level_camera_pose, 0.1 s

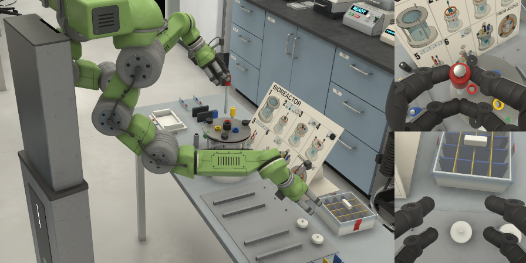R 372 928 1232, 58 75 33, 49 0 -87, 50, tips 19 -33 147, 18 33 147, -18 33 146, -18 -33 147. L 119 698 1632, 62 78 -6, -10 1 -100, 13, tips 18 14 145, 18 -15 145, -18 -5 141, -18 4 141. Base. Camera 1033, 2 49 87, 100 -3 0
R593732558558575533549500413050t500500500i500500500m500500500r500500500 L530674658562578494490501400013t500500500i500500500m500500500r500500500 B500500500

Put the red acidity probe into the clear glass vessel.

Ri500501500 L532675657563577492487500401000t500466478i500547465m500535473r500465473
